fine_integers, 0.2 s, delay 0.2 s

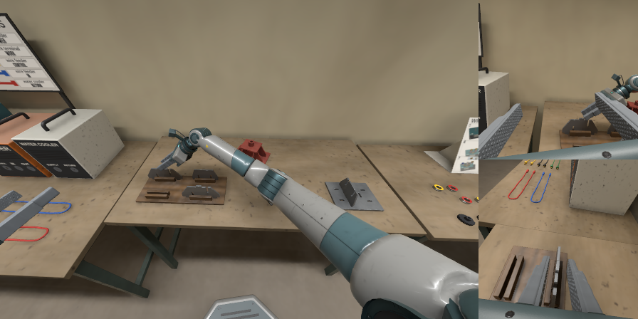R 696 284 118, 12 78 -62, 99 -15 0, 31. L 425 486 299, 97 -22 -7, -20 -95 23, 128. Base. Camera 136 -7 638, 73 -8 -68, -11 -99 0
69557,28400,11797,-18229,-15683,-8899,3093,42523,48571,29877,20979,106,19091,12800,0,0,0

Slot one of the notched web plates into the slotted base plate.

69903,30582,7348,-18246,-15682,-8900,2793,42540,48593,29863,20977,104,19088,12800,5,-7,-1
